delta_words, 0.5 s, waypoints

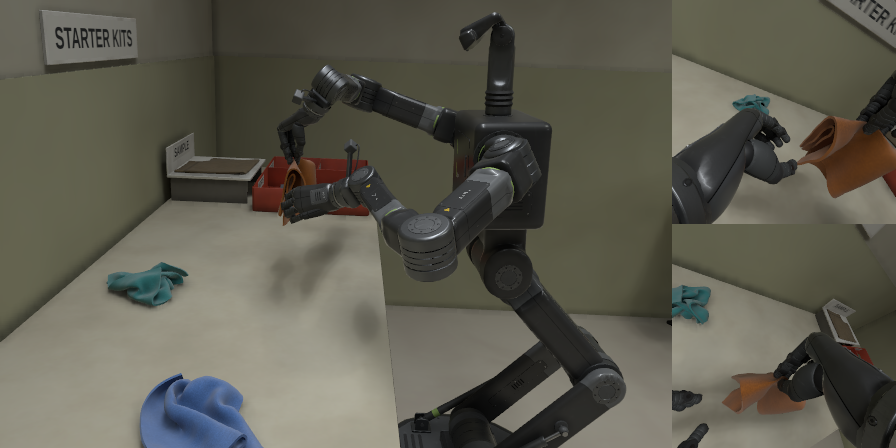R -104 300 1541, 0 100 0, -82 0 57, 0, tips 8 36 124, 21 46 124, 4 52 128, -13 47 122, -28 49 109. L -72 386 1431, -26 48 84, 95 0 30, 28, tips 15 -25 125, 21 -68 125, 4 -69 125, -12 -69 121, -28 -71 109. Base. Camera 602, 1 29 96, 100 -4 0

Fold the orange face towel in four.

R right 1 cw 1t509516496i499493497m501491496r500500500l500500500 L right 1 away 7 tipaway 1 ccw 1 close 1t500500500m500500500l500499500 B500500500
